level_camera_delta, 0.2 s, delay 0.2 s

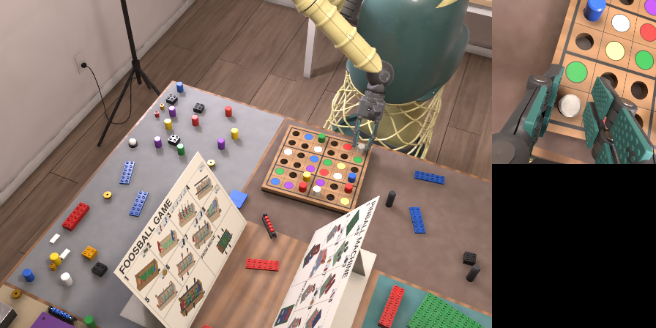R 382 1300 1219, -18 85 -49, -94 1 35, 34. Base. Camera 1373, 0 76 65, 100 1 0

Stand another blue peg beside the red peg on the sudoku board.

R457445523504499499522 B500500500
